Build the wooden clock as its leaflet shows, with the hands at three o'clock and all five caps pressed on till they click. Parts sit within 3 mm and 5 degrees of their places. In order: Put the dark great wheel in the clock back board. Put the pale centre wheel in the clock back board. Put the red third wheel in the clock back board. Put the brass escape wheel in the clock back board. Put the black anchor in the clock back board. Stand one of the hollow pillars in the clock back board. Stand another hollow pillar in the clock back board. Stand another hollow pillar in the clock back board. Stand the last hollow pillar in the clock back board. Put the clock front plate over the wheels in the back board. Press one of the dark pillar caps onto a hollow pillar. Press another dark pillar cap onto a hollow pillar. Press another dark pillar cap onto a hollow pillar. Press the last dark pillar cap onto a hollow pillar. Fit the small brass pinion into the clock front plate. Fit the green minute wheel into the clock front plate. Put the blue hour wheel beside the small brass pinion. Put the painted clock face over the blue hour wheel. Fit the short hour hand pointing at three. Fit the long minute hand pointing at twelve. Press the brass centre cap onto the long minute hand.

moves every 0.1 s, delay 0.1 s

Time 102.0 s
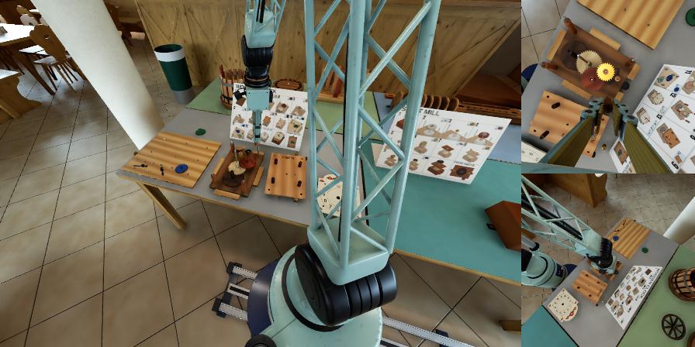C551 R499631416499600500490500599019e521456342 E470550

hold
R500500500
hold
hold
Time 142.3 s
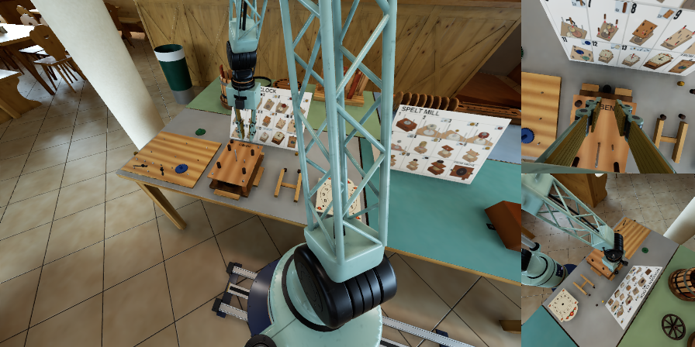C551 R489636424499600500596501472034e512462351 E470550

R557507495
R557508495
R557509495
R557509494
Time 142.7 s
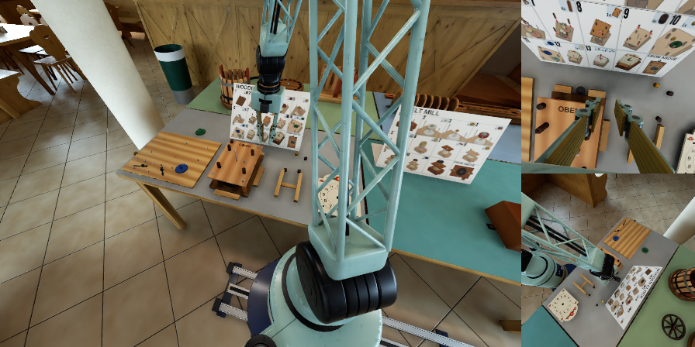C551 R512639422499600500596501472034e525460351 E470550

R556510495
R556512495
R556513495
R554513495
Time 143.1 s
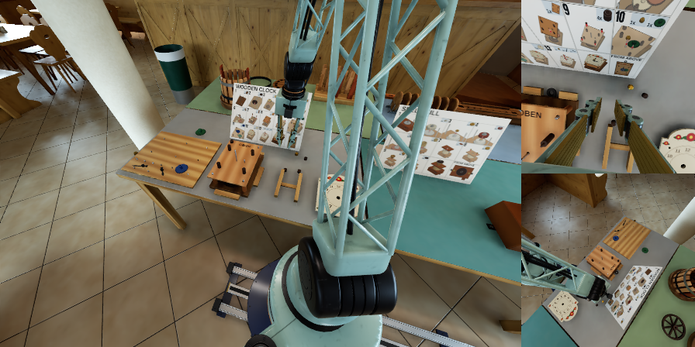C551 R536643420498600500596502472034e538461353 E470550

R551513495
R546514496
R538514497
R527511498500500498500
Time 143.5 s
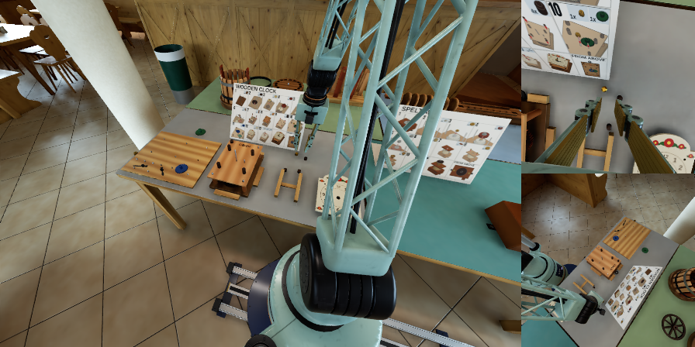C551 R556649417498600500596502472034e550463356 E470550

R517509499
R510506499
hold
hold
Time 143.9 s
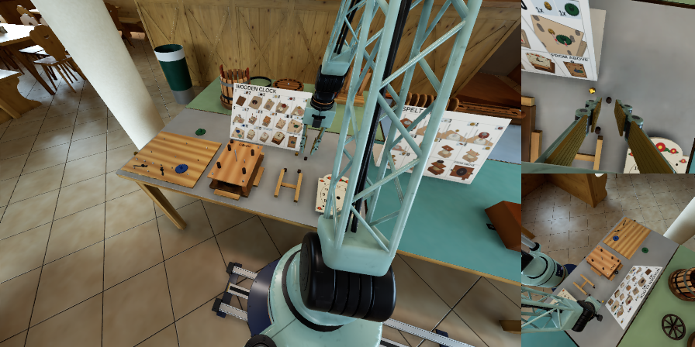C551 R563652417499600500596501472034e555465359 E470550

hold
hold
R500508500
R500517499
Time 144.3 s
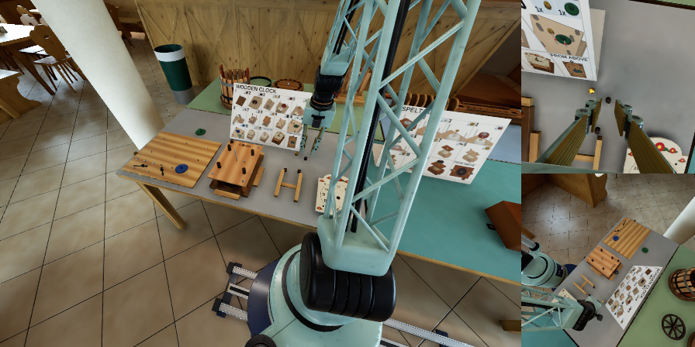C551 R563652417500600500596500472034e555465359 E470550

R501524499
R500523499
R500519500
R500512500500500499500
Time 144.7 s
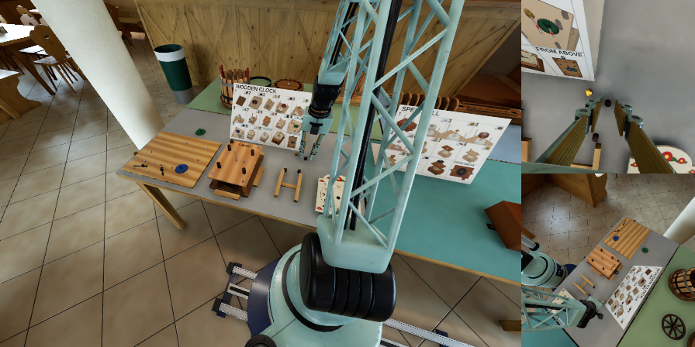C551 R563662417500600500596500472034e556470366 E470550

R500506500
hold
hold
hold
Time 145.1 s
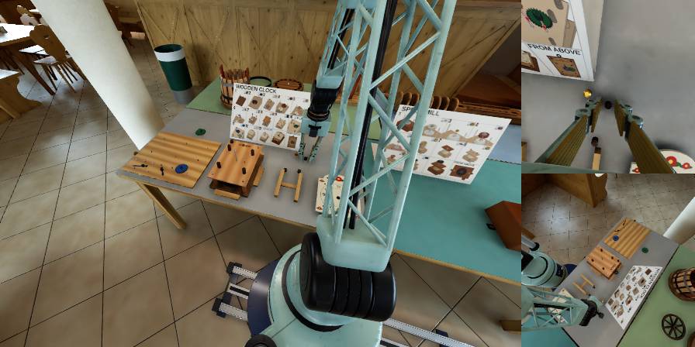C551 R563664417501600500596499472034e556472369 E470550

hold
hold
R501499501
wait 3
R500500500500500500475
hold
